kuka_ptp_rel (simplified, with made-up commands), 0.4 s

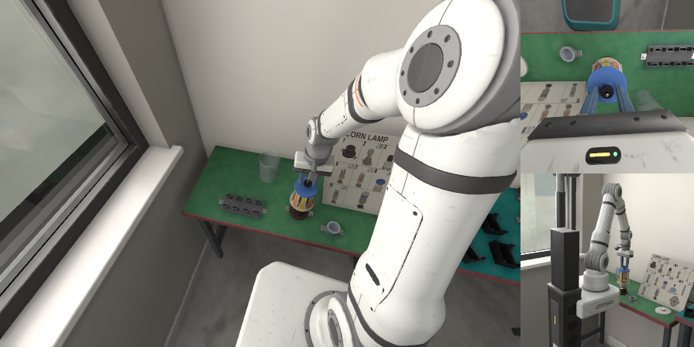R joints -21 17 128 0 35 -166, 433 145 959, 0 0 -100, -13 99 0, 33. Torso joints 524. Base. Camera -5 172 1547, 58 18 -80, 30 -95 0

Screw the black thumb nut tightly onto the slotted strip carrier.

PTP_REL {A1 -0.06, A2 -0.04, A3 0.14, A4 -0.07, A5 -0.11, A6 -0.05}
GRIP(0.0)
